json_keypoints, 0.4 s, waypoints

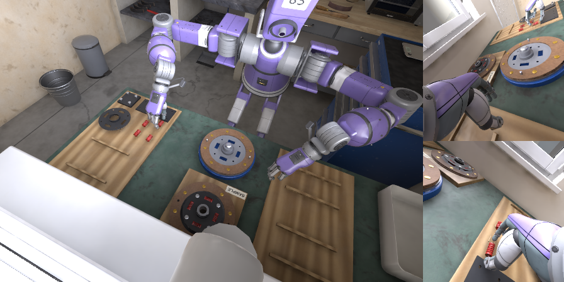R 467 -344 31, 0 0 -100, 100 2 0, 26, tips 15 18 124, 15 75 125, 7 43 74, -10 40 66. L 522 188 72, 0 0 -100, -69 72 0, 43, tips 14 -18 124, 23 -75 126, 6 -76 126, -10 -40 66. Base. Camera 960 51 730, -57 -17 -80, -39 92 7
{"right": {"points": [466.8, -343.7, 151.5, 444.4, -344.6, 31.4, 490.4, -343.5, 31.6], "thumb": [14.8, 18.4, 124.3], "index": [15.4, 75.5, 125.3], "middle": [6.6, 43.5, 73.8], "ring": [-9.9, 40.5, 65.6]}, "left": {"points": [521.5, 187.3, 192.5, 499.9, 210.3, 72.6, 543.3, 165.2, 72.4], "thumb": [14.4, -18.0, 124.3], "index": [23.3, -75.4, 125.6], "middle": [6.3, -75.9, 125.7], "ring": [-10.1, -40.3, 66.0]}, "base": [0.0, 0.0, 0.000]}

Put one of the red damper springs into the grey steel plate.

{"right": {"points": [466.7, -343.4, 148.5, 447.5, -344.3, 28.4, 487.1, -343.3, 28.6], "thumb": [14.9, 23.4, 124.2], "index": [14.4, 71.5, 125.3], "middle": [6.6, 43.5, 74.0], "ring": [-9.9, 40.5, 65.7]}, "left": {"points": [521.7, 187.5, 192.4, 499.8, 210.7, 72.5, 543.6, 165.2, 72.4], "thumb": [14.5, -18.3, 124.3], "index": [23.3, -76.0, 125.6], "ring": [-10.1, -40.3, 66.1]}, "base": [-0.1, 0.0, 0.000]}
